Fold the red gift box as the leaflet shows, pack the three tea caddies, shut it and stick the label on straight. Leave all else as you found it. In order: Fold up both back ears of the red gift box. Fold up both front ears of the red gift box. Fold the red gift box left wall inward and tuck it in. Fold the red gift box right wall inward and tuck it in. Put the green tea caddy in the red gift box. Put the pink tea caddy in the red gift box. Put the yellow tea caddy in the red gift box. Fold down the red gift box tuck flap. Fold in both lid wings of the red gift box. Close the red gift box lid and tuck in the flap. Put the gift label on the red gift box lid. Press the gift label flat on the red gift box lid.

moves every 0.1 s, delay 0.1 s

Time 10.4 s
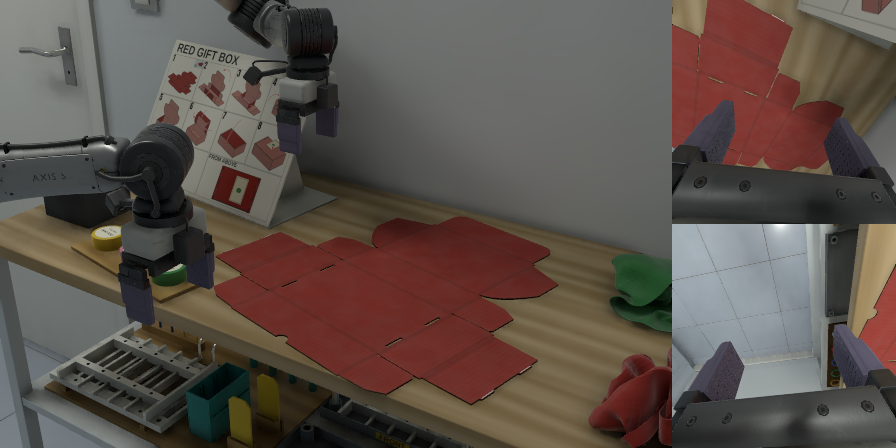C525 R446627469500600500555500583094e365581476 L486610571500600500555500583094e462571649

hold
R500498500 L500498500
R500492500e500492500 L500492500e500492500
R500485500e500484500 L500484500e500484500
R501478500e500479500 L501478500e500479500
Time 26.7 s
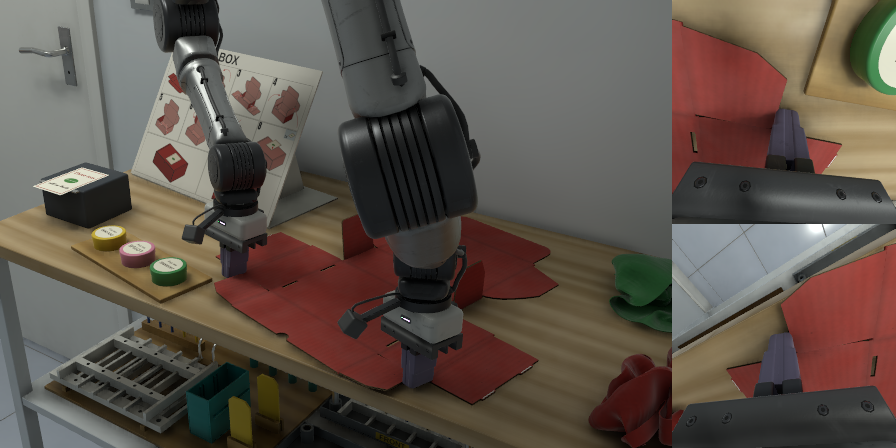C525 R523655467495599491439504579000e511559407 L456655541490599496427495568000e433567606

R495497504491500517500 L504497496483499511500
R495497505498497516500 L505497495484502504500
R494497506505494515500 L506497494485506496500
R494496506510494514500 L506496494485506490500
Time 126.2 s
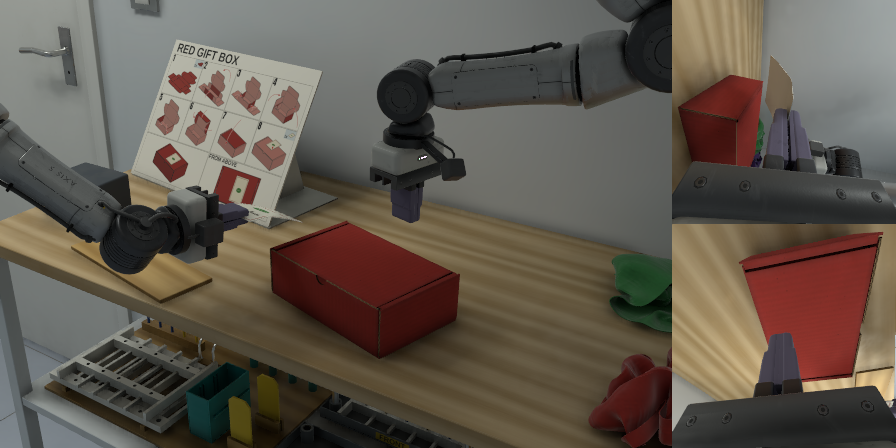C525 R522618513500600500424500435000e593548481 L465622526570510570507401507000e370562504

L560501471498503501500
L560501471498503501500
L560501472499504501500
L555501474499504502500
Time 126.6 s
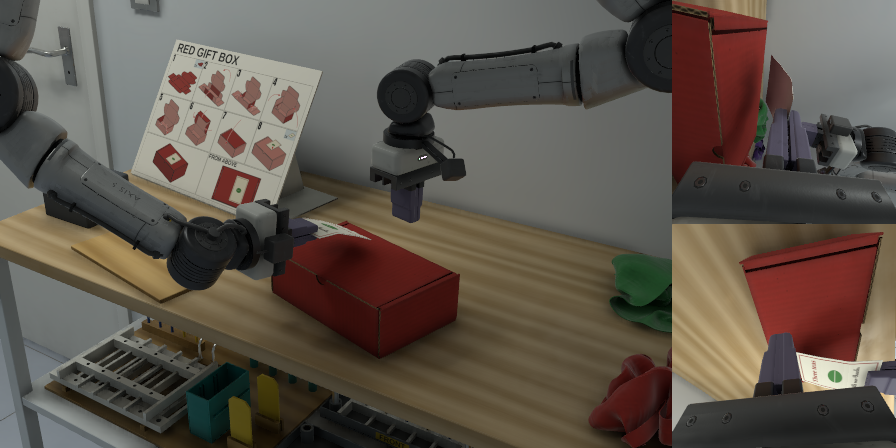C525 R522618513500600500424500435000e593548481 L491623513574512566509401508000e390568496

L534501484
hold
L498501501
hold
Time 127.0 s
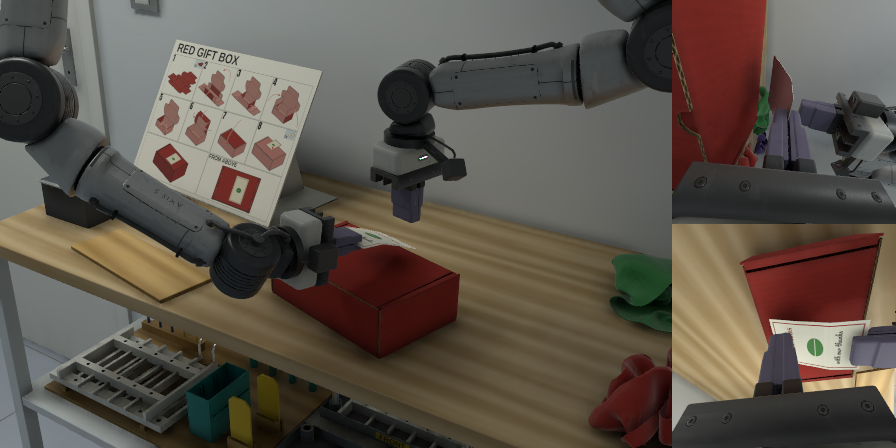C525 R522618513500600500424500435000e593548481 L503623507575514564511401509000e403570492

hold
hold
R496507504 L500509500
R493515507 L500517499
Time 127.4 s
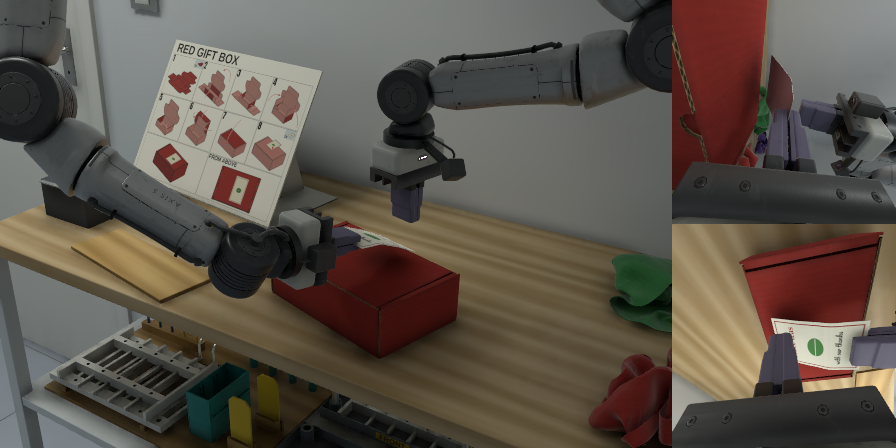C525 R522620514500600500424500435000e593549482 L503625507575514564511401509000e404570493

R491517509 L500517499
R491517508500501500500 L499514498
R492517508 L498511498
R492518508 L498509499
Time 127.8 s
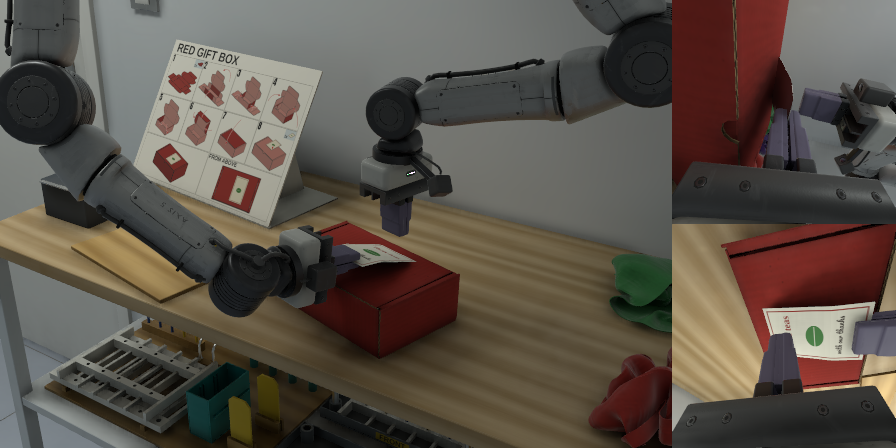C525 R518627517500600500424500435000e587555484 L502631506575514564511401509000e408571495

R495520505 L499505499
R498522501
R500519499
R500513500 L500500500500500500514
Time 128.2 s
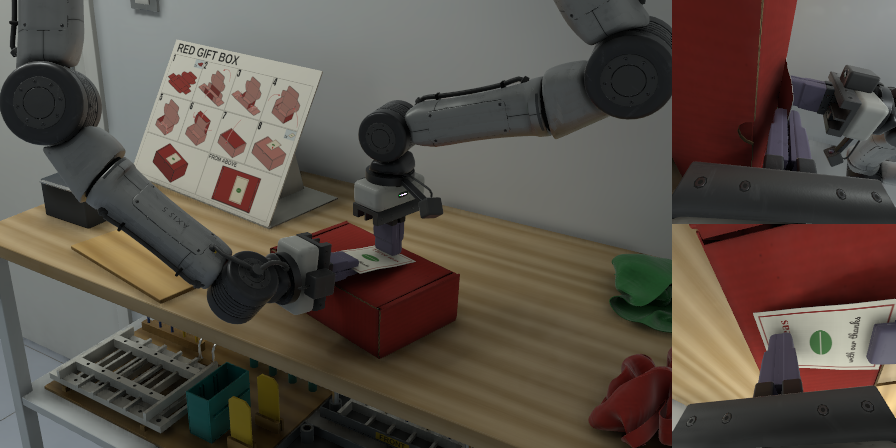C525 R516635519500600500424500435000e584557485 L502632506575514564511401509000e409571495

R501507500
R500505500
hold
R500505500 L500499500
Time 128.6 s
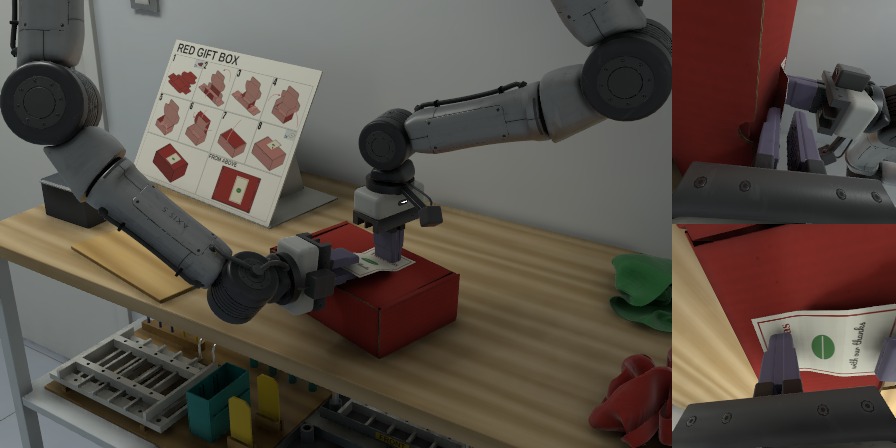C525 R516637519500600500424500435000e583558485 L502632506575514564511401509014e409571495

L500498500
L499497499e497498495
L496497497
L491497494500500500540
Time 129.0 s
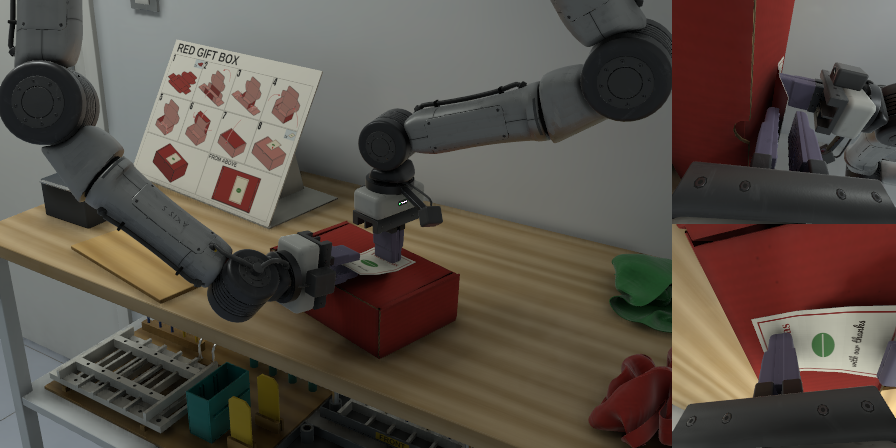C525 R516637519500600500424500435000e583558485 L502631506575514564511401509014e408571494

L476493488500500500540
L460488483500500500540
L450483489500500500540
R500504500 L449480501500500500540
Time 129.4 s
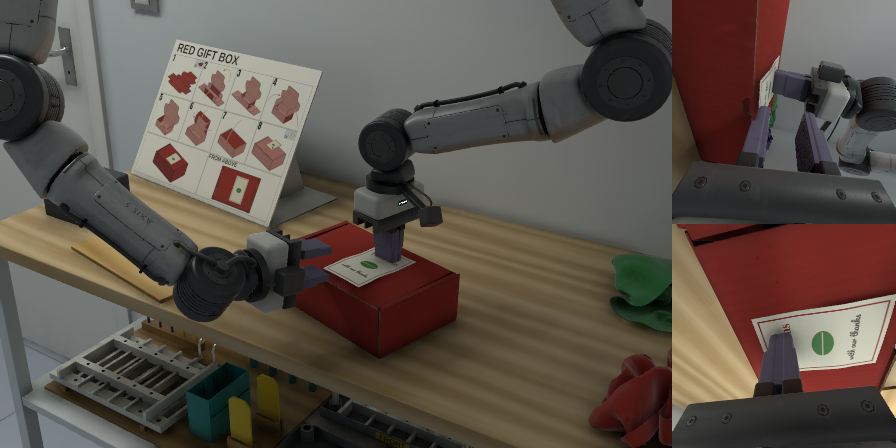C525 R516637519500600500424500435000e583558485 L490628501575514564511401509034e399569492

R496497496 L449478508500500500540
R490491491 L453479508500500499540
R484494486e494504496 L471486505501500499538
R484502485 L490495502
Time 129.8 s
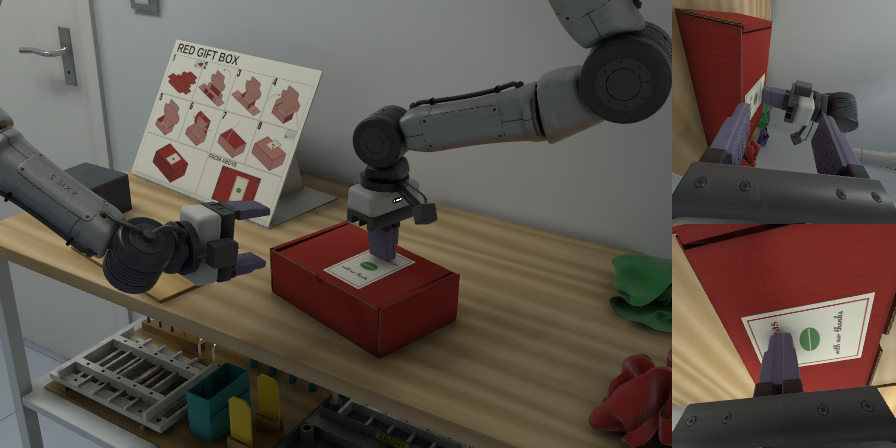C525 R512635515500600500424500435000e582559483 L468619504576514564511401509074e373561495

R491508490
R497509496 L501500500500499500500
R499507500 Le502498496
R498504500
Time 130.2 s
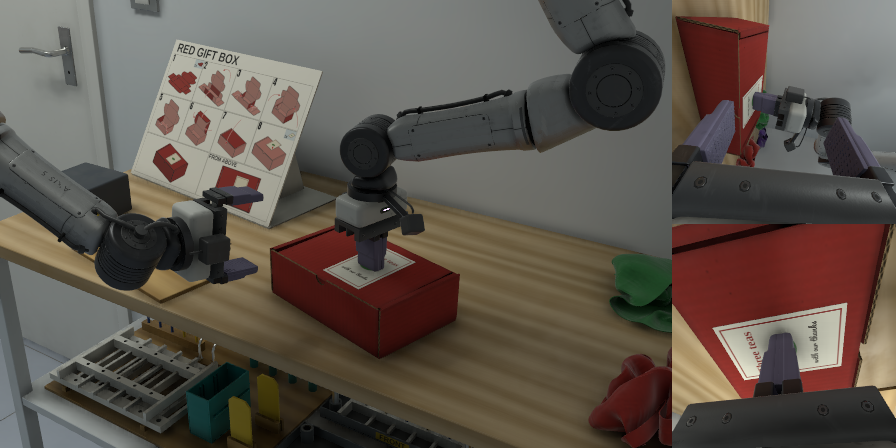C525 R510637513500600500424500435000e579560482 L469618504575514564511401509094e373561495

R494498496 L499501501
R488491491
R483494486
R483501484
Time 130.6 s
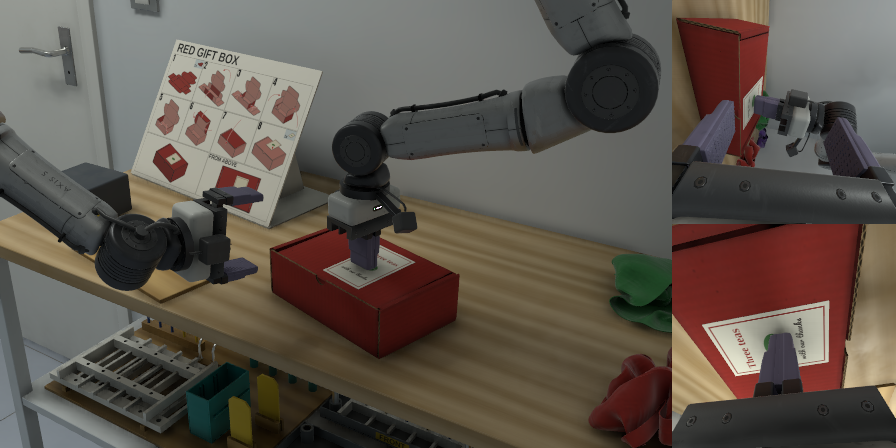C525 R506635510500600500424500435000e578561481 L469618504575514564511401509094e373561494

R489508489
R496510497 L500500500
R501507501
R500503501500500500540
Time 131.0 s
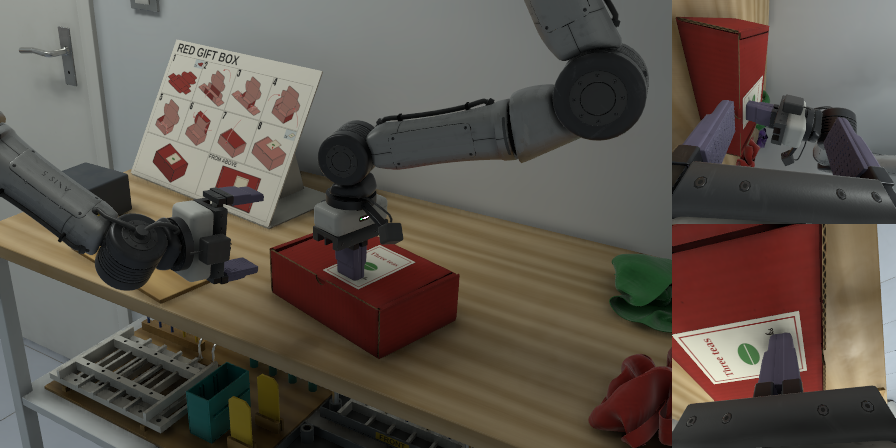C525 R502638507500600500424500435000e574563479 L469618504575514565511401509094e373561494

R500493501500500500540
R502481499500500500540
R509472490500500500540
R517470481500500500540
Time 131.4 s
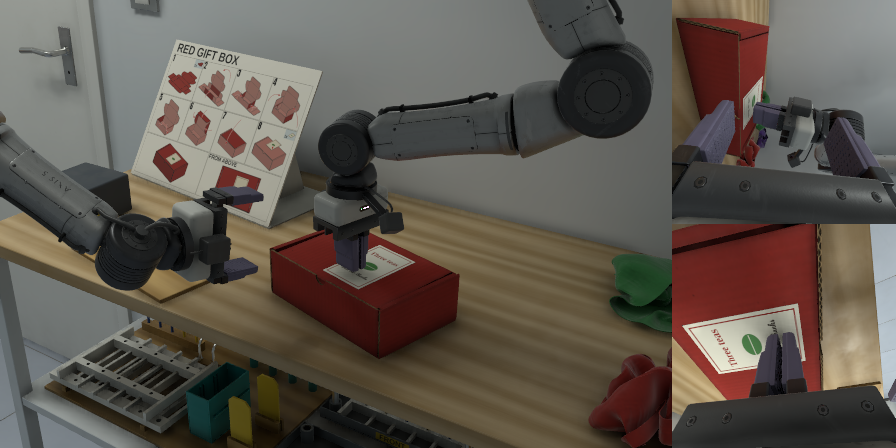C525 R504631505500600500424500435012e577560477 L469618504575514565511401509094e373561494

R521470477500500500540e526478488
R521469477500500500540e527476489
R520469477500500500540
R519472478500500500540
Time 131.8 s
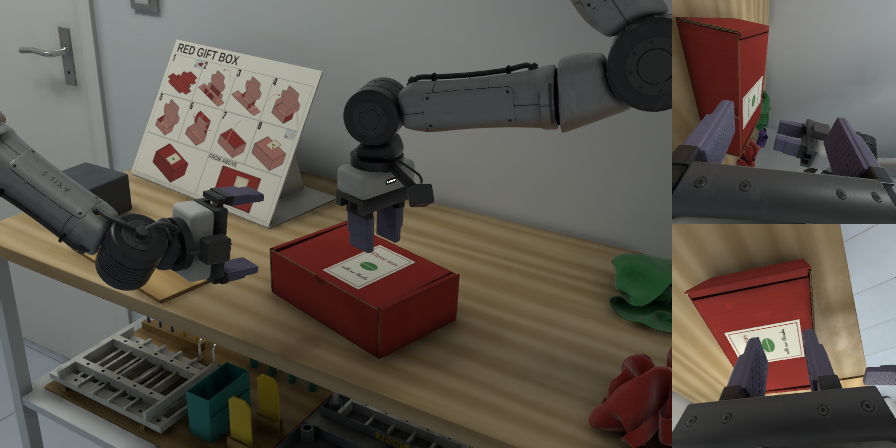C525 R511619496500600500424500435044e585553473 L469618504575514564511401509094e373561494

R512483487500500500540
R504494496500500500537
hold
hold
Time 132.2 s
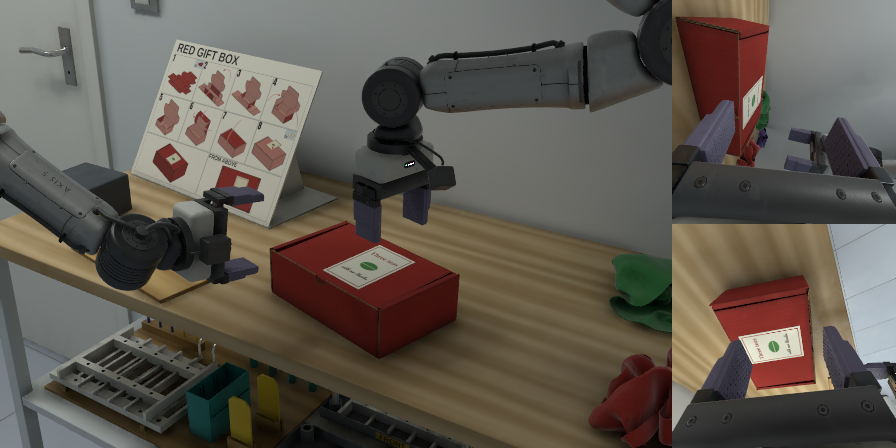C525 R515613492500600500424500435080e591546469 L469618504575514564511401509094e373561494

hold
hold
hold
hold
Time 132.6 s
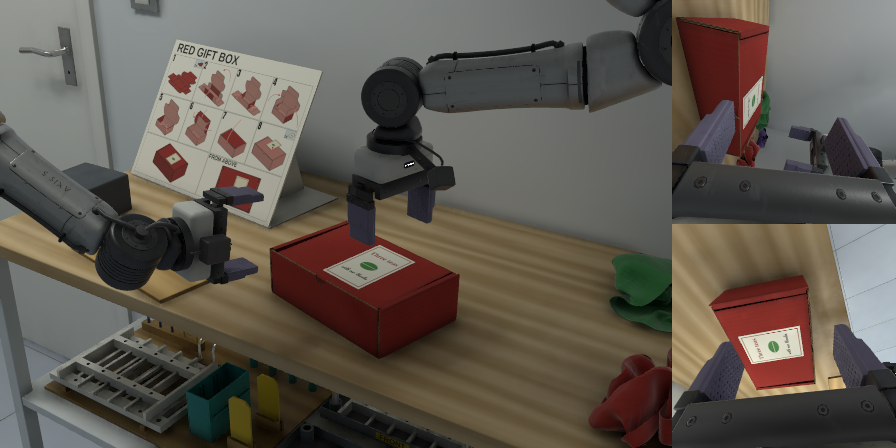C525 R515613492500600500424500435094e591546469 L469618504575514565511401509094e373561494

hold
hold
hold
hold
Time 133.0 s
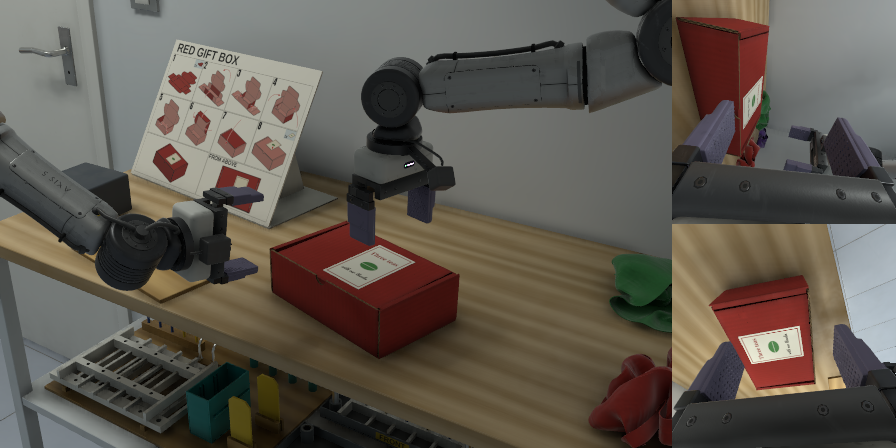C525 R515613492500600500424500435094e591546469 L469618504575514565511401509094e373561494

hold
hold
hold
hold
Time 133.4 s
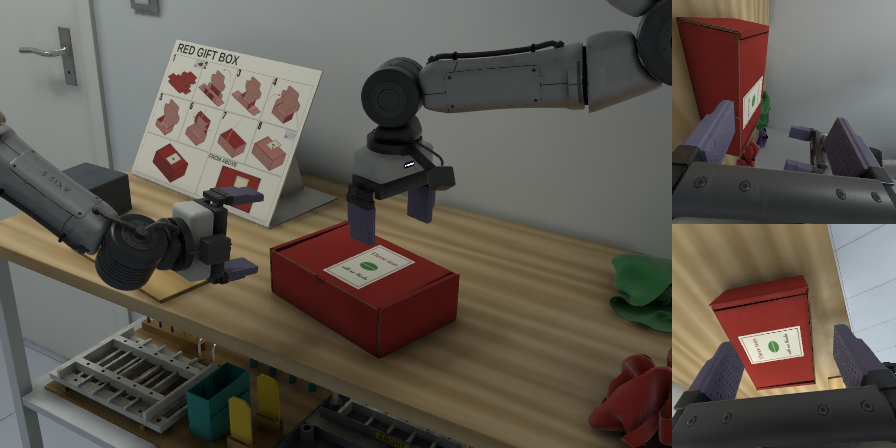C525 R515613492500600500424500435094e591546469 L469618504575514565511401509094e373561494

done
